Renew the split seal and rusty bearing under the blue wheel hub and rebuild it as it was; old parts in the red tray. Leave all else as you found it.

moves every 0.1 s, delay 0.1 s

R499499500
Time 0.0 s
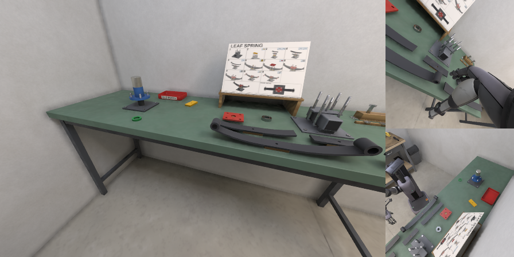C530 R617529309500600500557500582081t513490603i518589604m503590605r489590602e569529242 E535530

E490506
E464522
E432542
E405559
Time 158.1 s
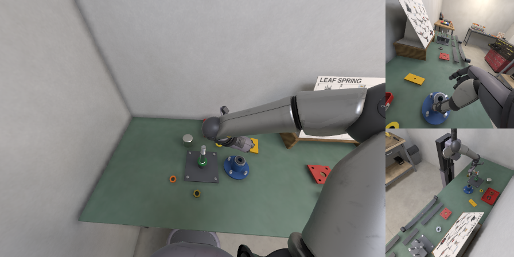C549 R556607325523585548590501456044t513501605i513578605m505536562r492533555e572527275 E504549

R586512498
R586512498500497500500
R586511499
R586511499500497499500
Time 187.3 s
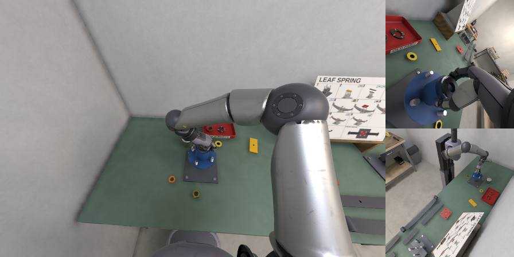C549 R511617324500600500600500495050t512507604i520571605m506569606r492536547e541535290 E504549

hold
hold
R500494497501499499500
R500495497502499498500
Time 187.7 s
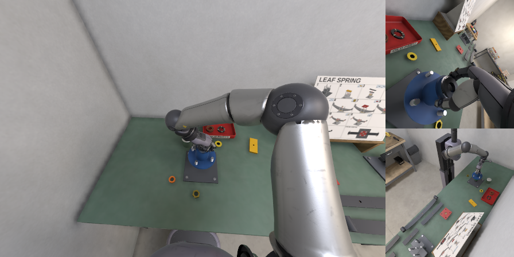C549 R511617324500600500600500496050t512507604i520571605m506569606r492536547e541535290 E504549

R500499497
R499503498
R499507498
R499508498
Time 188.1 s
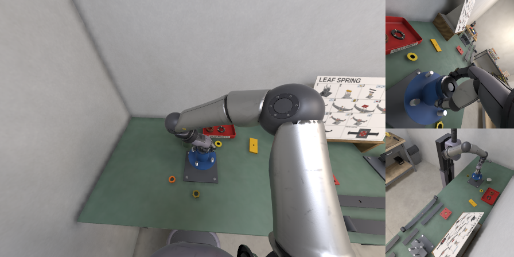C549 R511619324502600501600499496050t512507604i520571605m506569606r492536547e540536291 E504549

R499504498
hold
hold
hold
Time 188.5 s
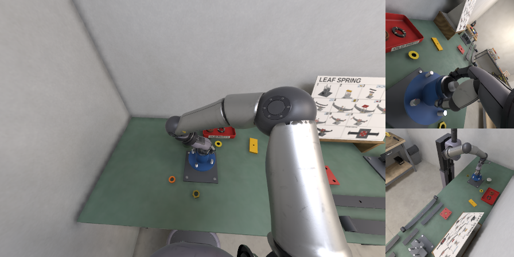C549 R511622324502600501600499496050t512507604i520571605m506569606r492536547e539537291 E504549

hold
R498496498501500500500
R498499498501502501500
R498504498501507500500
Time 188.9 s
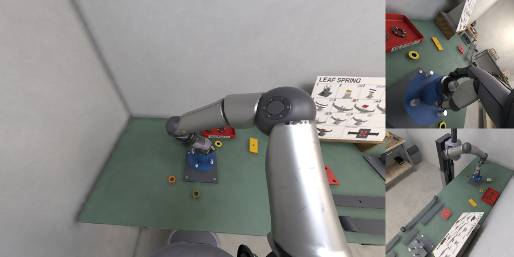C549 R511623324501600502600499496050t512507604i520571605m506569606r492536547e539538292 E504549

R499507498501514500500
R500510498500518500500
R500513499500521500500
R500511500500527500500
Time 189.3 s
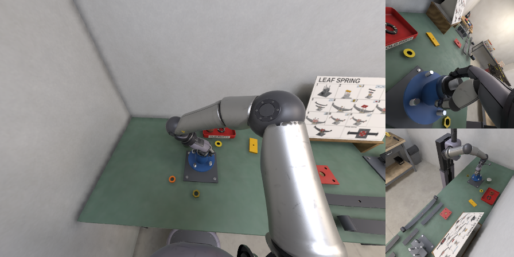C549 R511628325502600502598499478050t511507604i520571605m506569606r492536547e538542295 E504549

R499501499501535500500
R499496497501546500500
R499496498500552500500
R500496499500547500500e506512506
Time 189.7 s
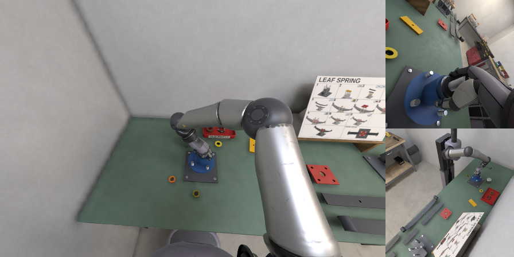C549 R511629325503600501577499436050t511508604i520570605m506569605r492536547e538548297 E504549

R499496499500535500500e506508504
R499496499501520500500e504503502
Re502502501
hold
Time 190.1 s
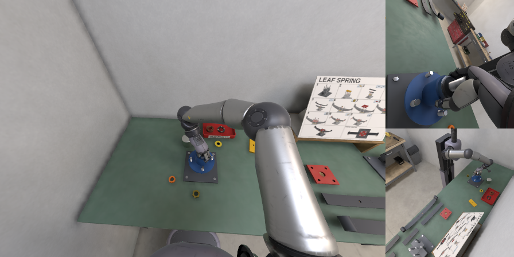C549 R511629325503600500553499415050t511508604i520571605m506569605r492536547e539550298 E504549

R500496498500501501500
hold
hold
hold
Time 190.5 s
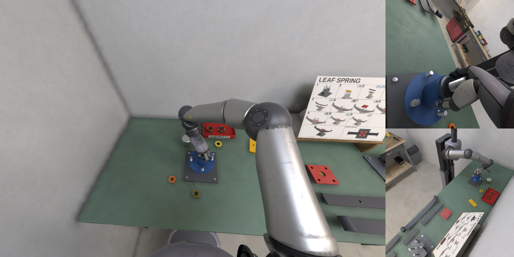C549 R511629325503600500552499415050t511508604i520570605m506569605r492536547e540550298 E504549

R499501499t505541488i498478496m499479494
Rt501515499i499492500m500492499
R499501499t500499500i500501500m500501500
Rt500498500i500502500m500502500
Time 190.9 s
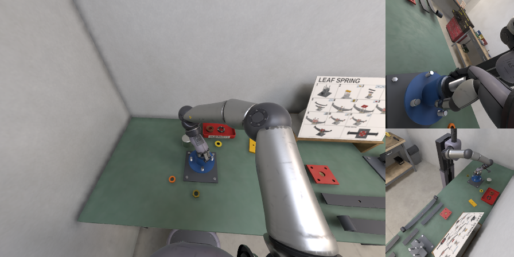C549 R511629325503600500552499415052t511506604i520571605m506570606r492536547e540550298 E504549

Rt500497500i500503500m500503500
Rt500497499i500504500m500504500
Rt501489499i500511500m500511500r500499504
Ri500511500m500511500
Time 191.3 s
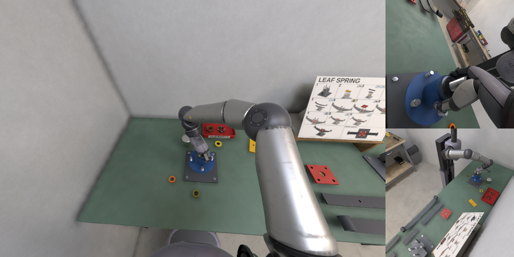C549 R511630325502600500552499415063t511501604i520577606m506575606r492536548e540550298 E504549

Rt501494500i500506499m500506499r500499504
Rt501500501i500499500r500499505
hold
hold
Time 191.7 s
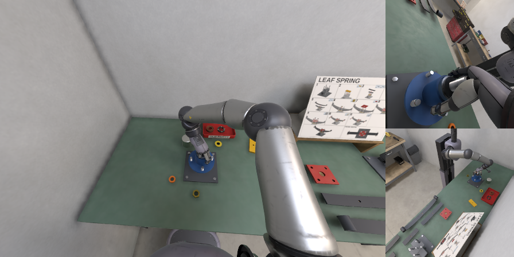C549 R511630325502600500552499415074t512495604i520582605m506581605r492534554e540550298 E504549

Rr500500502
Rt500501500
R499500500
hold
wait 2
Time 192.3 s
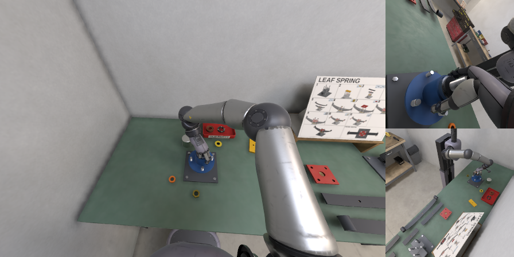C549 R511630325502600500552499415072t512497605i520582606m506581605r492534556e540551298 E504549

R499490499500496500500
R500480499500493500500
R499469499500490500500
R500463499500488500500
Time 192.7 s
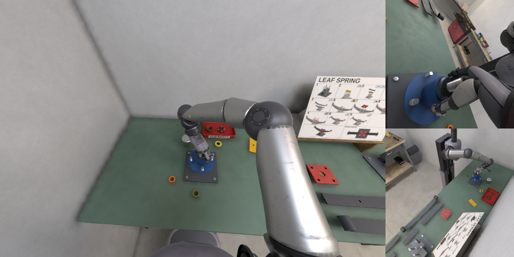C549 R511626325502600500556499417072t512497605i520582606m506581605r492534556e540549298 E504549

R499459499500486500500
R500458499500486499500
R499458499500486500500e498475487
R499460496500485500500t500504500i500497500m499495501e499476486
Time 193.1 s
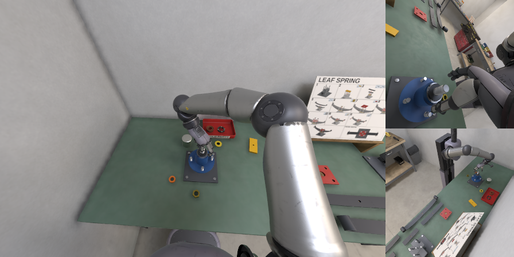C549 R511611325502600501570499428072t512497605i520582606m506581605r492534556e540540294 E504549

R496471482500482500500t500511500i500489500m499487501
R493485464500479500500t500511500i500489500
R490502445500476500500t500510500i500490500m500494500
R487514434500475500500t500503500i500496500m500496500
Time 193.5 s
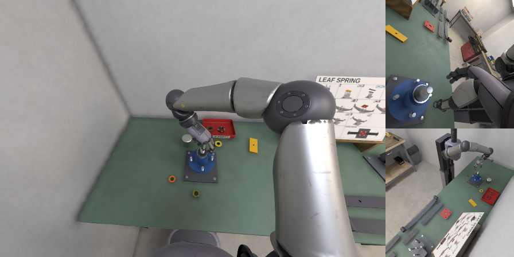C549 R509604316502600502584499446050t513508605i520571606m505570606r492534556e542531288 E504549

R487528433499476501500t500503500i500497500
R488540438499478501500t500503500m500497499
R491553451498483501500t501517498i499491499m500491498r500500498
R494563465498488500500t500503499i500498499m500498499r500500499
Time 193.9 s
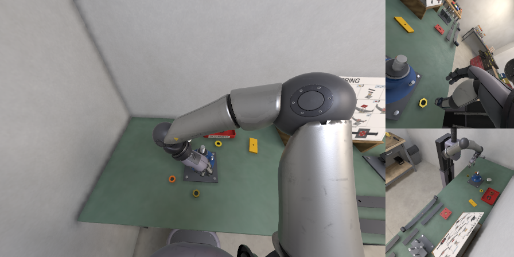C549 R505616295501600502595500470040t513513605i520566605m505566605r492534555e539530287 E504549

R497570481498493501500t500498500i500501500m500502500r500500501
R498571491r500500501
R499559497
R500543499
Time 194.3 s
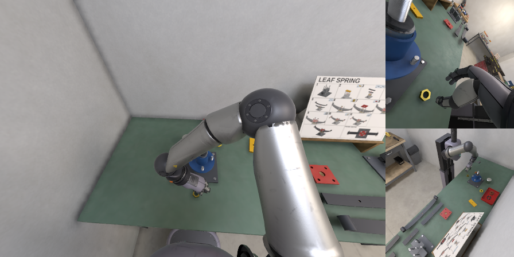C549 R504639290500600500597500476043t513512605i520567605m505567605r492534556e530542294 E504549

R500524499
R500511499
hold
hold
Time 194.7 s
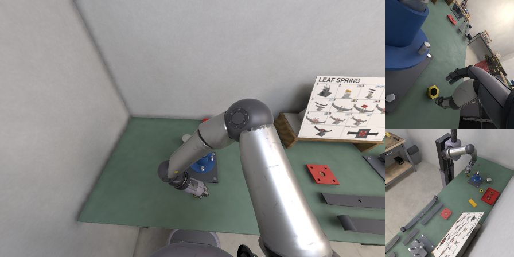C549 R504646290500600500597500476043t512512605i520567605m505567605r492534555e528546295 E504549

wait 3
R500507500
R500515501500499500500
R500522501
R499524501500498500500e497524508
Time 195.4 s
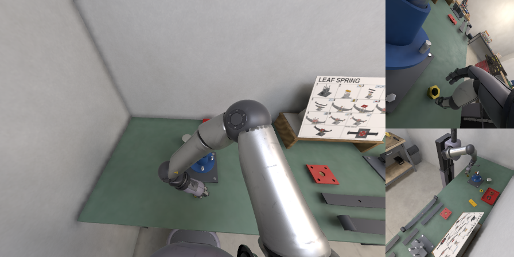C549 R505649291500600500597500476043t512512605i520567605m505567605r492534555e526549296 E504549

R499523501e499524508
R499520500t500506500i500496500m500496500
R500513500t500512500i500488500m500488500
Ri500488500
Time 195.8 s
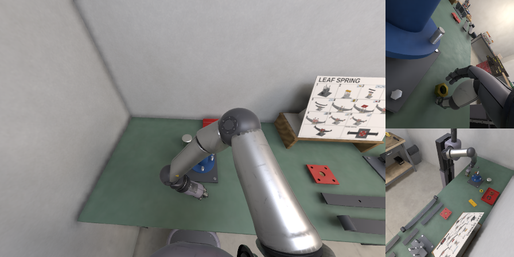C549 R504656291500600500597500478039t513514605i520565606m505566605r492534555e526556298 E504549

R500502499t500505500i500494500m500495500
Rt500501499
Rt501508498i499496499m500498499r500500499
Rt502515496i499493498m500495498r500500497
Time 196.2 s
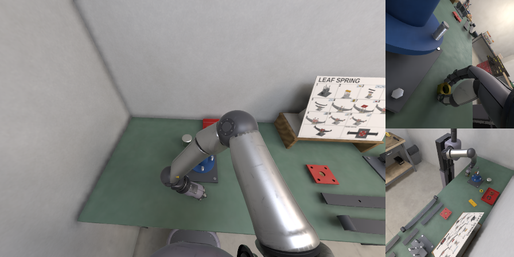C549 R504657291500600500597500478028t512518605i520559606m505559605r492534555e526556298 E504549

Rt502519495i499491497m500493497
Rm500493498
Ri499491498m500493498r500500498
Rr500500498
Rr500500498
hold
